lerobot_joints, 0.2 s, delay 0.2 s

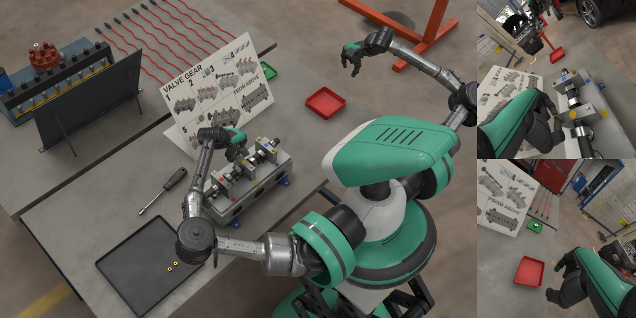R joints 124 87 -89 114 -102 85 -140, 471 -400 251, -1 0 -100, 97 -26 -1, 22, tips 15 21 124, 16 72 125, 6 44 74, -10 40 66, -21 39 60. L joints 114 51 -99 103 115 -57 -27, 497 94 157, 1 1 -100, -28 96 1, 2, tips 18 -34 107, 18 -58 108, 7 -44 74, -10 -41 66, -21 -40 59. Torso joints 227. Base. Camera -257 697 1404, 47 -38 -80, -65 -76 -2
{"right_j1.pos": 123.6, "right_j2.pos": 86.7, "right_j3.pos": -89.4, "right_j4.pos": 113.8, "right_j5.pos": -102.5, "right_j6.pos": 85.5, "right_j7.pos": -139.7, "right_grip.pos": 23, "right_thumb_x.pos": 15.2, "right_thumb_y.pos": 20.7, "right_thumb_z.pos": 124.3, "right_index_x.pos": 15.6, "right_index_y.pos": 72.4, "right_index_z.pos": 125.1, "right_middle_x.pos": 6.1, "right_middle_y.pos": 43.7, "right_middle_z.pos": 74.0, "right_ring_x.pos": -9.6, "right_ring_y.pos": 39.8, "right_ring_z.pos": 66.3, "right_little_x.pos": -20.8, "right_little_y.pos": 39.1, "right_little_z.pos": 60.0, "left_j1.pos": 113.7, "left_j2.pos": 51.5, "left_j3.pos": -99.1, "left_j4.pos": 102.9, "left_j5.pos": 115.2, "left_j6.pos": -57.4, "left_j7.pos": -27.4, "left_grip.pos": 2, "left_thumb_x.pos": 17.9, "left_thumb_y.pos": -34.1, "left_thumb_z.pos": 106.9, "left_index_x.pos": 18.4, "left_index_y.pos": -58.4, "left_index_z.pos": 108.3, "left_middle_x.pos": 6.6, "left_middle_y.pos": -43.9, "left_middle_z.pos": 73.8, "left_ring_x.pos": -9.9, "left_ring_y.pos": -40.7, "left_ring_z.pos": 65.5, "left_little_x.pos": -21.1, "left_little_y.pos": -39.5, "left_little_z.pos": 59.0, "t1.pos": 226.5, "forward.pos": 0.0, "left.pos": 0.0, "turn_left.pos": 0.0}

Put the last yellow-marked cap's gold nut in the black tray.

{"right_j1.pos": 123.7, "right_j2.pos": 86.7, "right_j3.pos": -89.3, "right_j4.pos": 114.0, "right_j5.pos": -102.4, "right_j6.pos": 85.6, "right_j7.pos": -139.6, "right_grip.pos": 23, "right_thumb_x.pos": 15.2, "right_thumb_y.pos": 20.8, "right_thumb_z.pos": 124.3, "right_index_x.pos": 15.6, "right_index_y.pos": 72.5, "right_index_z.pos": 125.1, "right_middle_x.pos": 6.1, "right_middle_y.pos": 43.7, "right_middle_z.pos": 74.0, "right_ring_x.pos": -9.7, "right_ring_y.pos": 39.7, "right_ring_z.pos": 66.2, "right_little_x.pos": -20.6, "right_little_y.pos": 39.1, "right_little_z.pos": 60.1, "left_j1.pos": 106.9, "left_j2.pos": 44.5, "left_j3.pos": -92.1, "left_j4.pos": 89.8, "left_j5.pos": 126.7, "left_j6.pos": -72.9, "left_j7.pos": -57.7, "left_grip.pos": 0, "left_thumb_x.pos": 18.3, "left_thumb_y.pos": -38.4, "left_thumb_z.pos": 103.7, "left_index_x.pos": 19.3, "left_index_y.pos": -52.2, "left_index_z.pos": 104.6, "left_middle_x.pos": 6.6, "left_middle_y.pos": -43.9, "left_middle_z.pos": 70.8, "left_ring_x.pos": -9.9, "left_ring_y.pos": -40.7, "left_ring_z.pos": 62.5, "left_little_x.pos": -21.1, "left_little_y.pos": -39.5, "left_little_z.pos": 56.0, "t1.pos": 226.6, "forward.pos": 0.1, "left.pos": -0.1, "turn_left.pos": 0.0}
